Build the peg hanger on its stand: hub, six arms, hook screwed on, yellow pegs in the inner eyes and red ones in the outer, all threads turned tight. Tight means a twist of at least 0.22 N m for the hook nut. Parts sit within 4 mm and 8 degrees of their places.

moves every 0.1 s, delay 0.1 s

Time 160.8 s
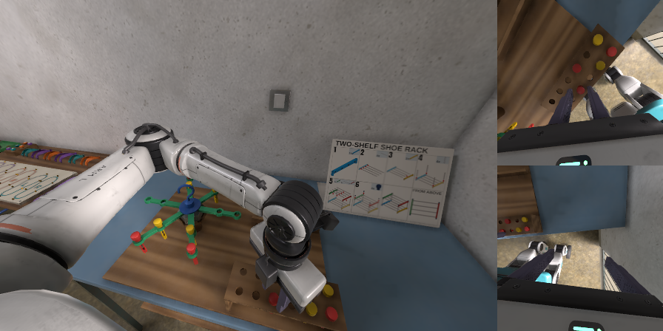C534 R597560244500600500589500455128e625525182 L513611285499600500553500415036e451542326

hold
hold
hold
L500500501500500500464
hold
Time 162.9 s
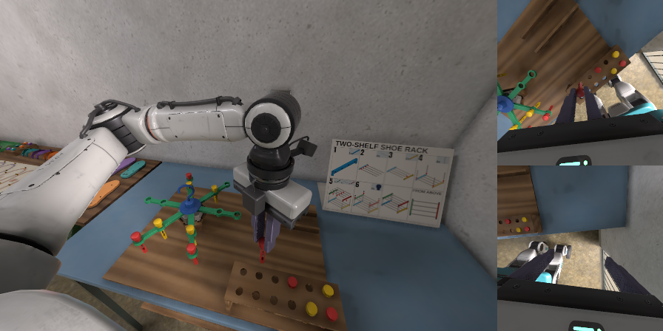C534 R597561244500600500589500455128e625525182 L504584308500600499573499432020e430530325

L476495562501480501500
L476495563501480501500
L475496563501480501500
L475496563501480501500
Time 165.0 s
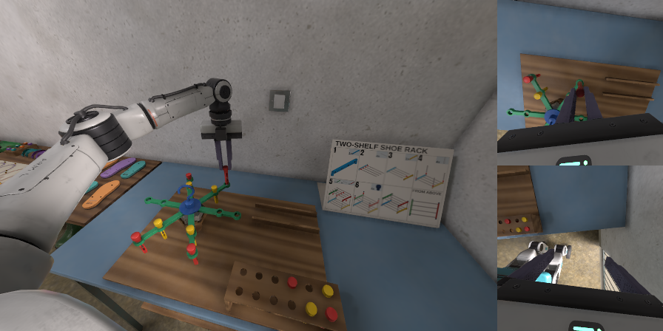C534 R597561244500600500589500455128e625525182 L478591377500600499600500504020e426535325

L499529500
L500522500
L501514500
L500507500
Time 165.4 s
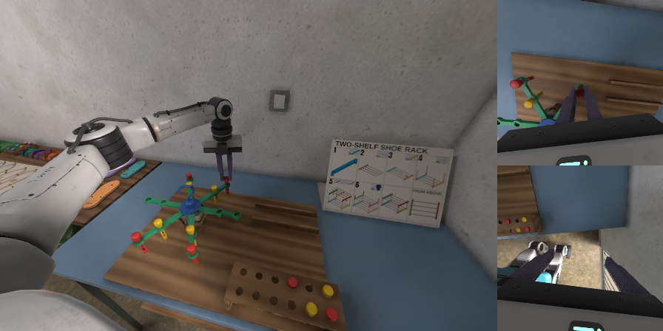C534 R597561244500600500589500455128e625525182 L478602377500600499600500504020e425540325

hold
L500500500
hold
L500500500500500500516
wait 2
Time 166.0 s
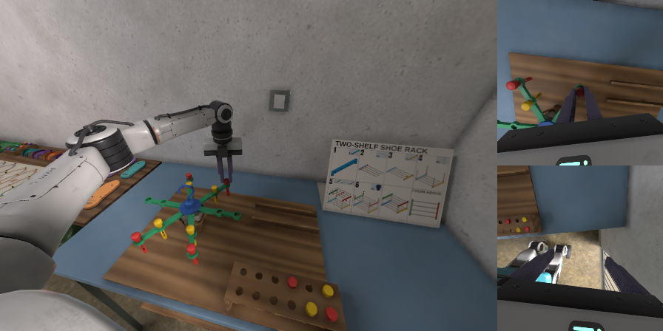C534 R597561244500600500589500455128e625525182 L478603377500600500600500504020e425540325

hold
L500499500
L500490500
L501482499
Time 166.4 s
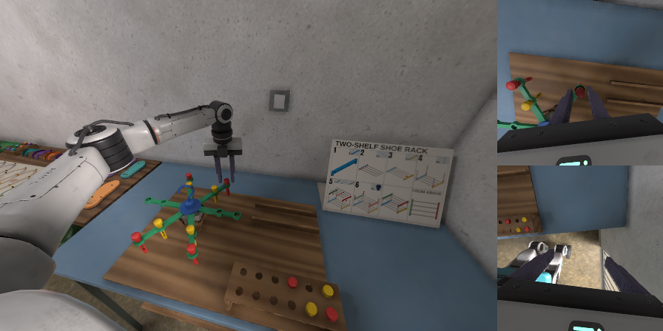C534 R597561244500600500589500455128e625525182 L477603377500600499600500504036e425539325

L506483490500503500500e498490499
L513488478500508500500
L521493463500512500500
L528498450500515500500
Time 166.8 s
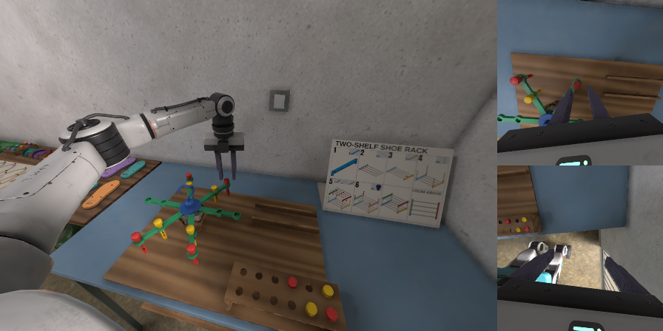C534 R597561244500600500589500455128e625525182 L482596371500600500600500496036e423537324

L532501444500517500500
L533503442499517500500e507500502
L534505442499517500500e512498503
L534505442499518500500
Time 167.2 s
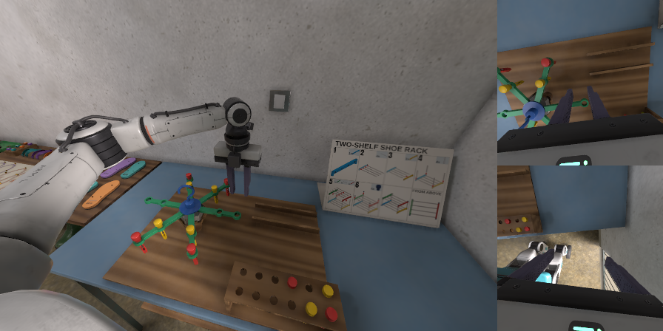C534 R597561244500600500589500455128e625525182 L495597346500600501596500471036e425537325

L533506442499518500500
L533506442499518500500
L533507442499517500500
L533507443499517500500e540499502
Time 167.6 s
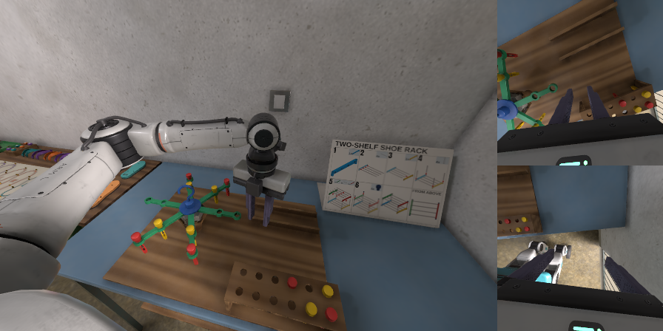C534 R597561244500600500589500455128e625525182 L512600318499600501582501443036e438538327

L533507443499518500500
L533508443499518499500
L532510444499517499500
L529512449499515500500
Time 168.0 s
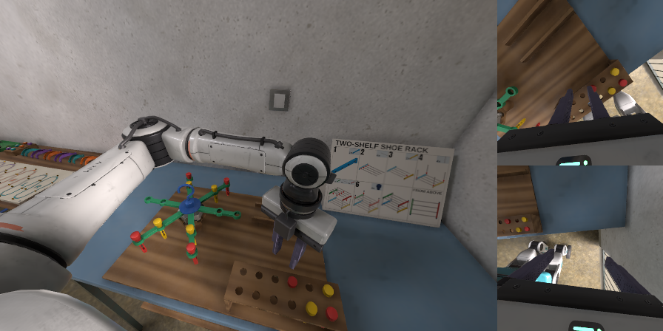C534 R597560244500600500589500455128e625525182 L524602296500600500567501425036e459538325

L522514463499512500500
L513516478499508499500
L505519490499504499500
L501520497
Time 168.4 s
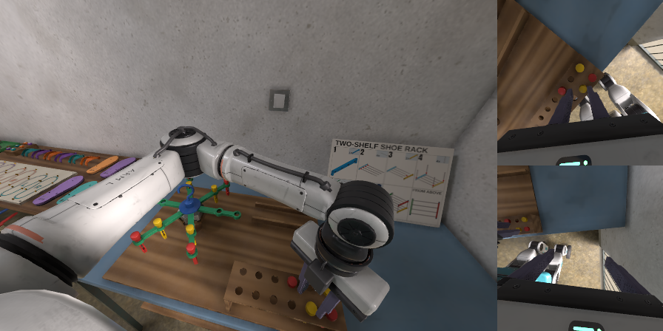C534 R597560244500600500589500455128e625525182 L532609281499600500554500416036e470542322

L501512500
L500504500
hold
hold
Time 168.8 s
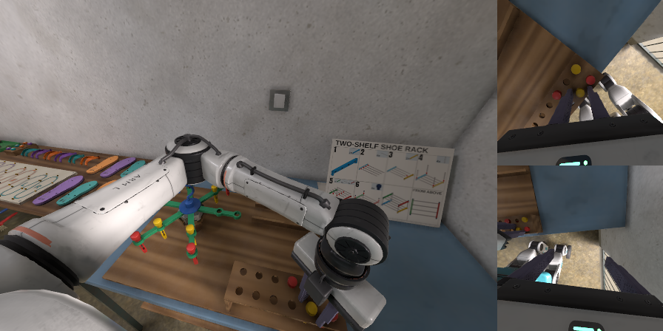C534 R597560244500600500589500455128e625525182 L532613281500600499554500416036e470544322

L500500501500500500464
hold
hold
hold
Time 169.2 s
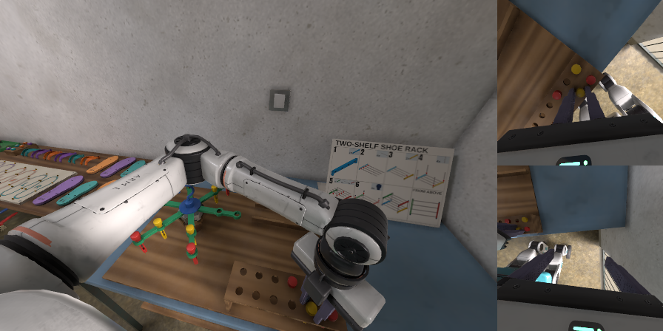C534 R597560244500600500589500455128e625525182 L532613281500600499554500416020e469544322

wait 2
L500497500
L500485500
L500471500
L500455500e501472499
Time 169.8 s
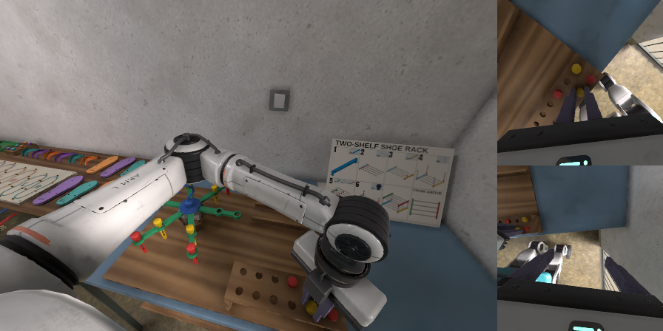C534 R597560244500600500589500455128e625525182 L532607281500600499554500416020e469541322

L499446501
L496451502
L489462506
L472470515
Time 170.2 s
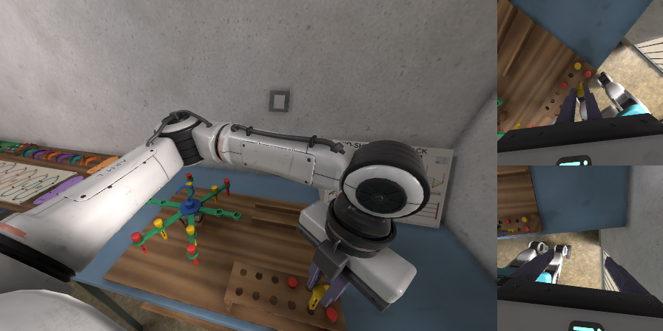C534 R597561244500600500589500455128e625525182 L531588282500600499554500416020e467530322

L455477523e452490510
L445484529e435487508
L442490530e431492503
L440495531e430501497
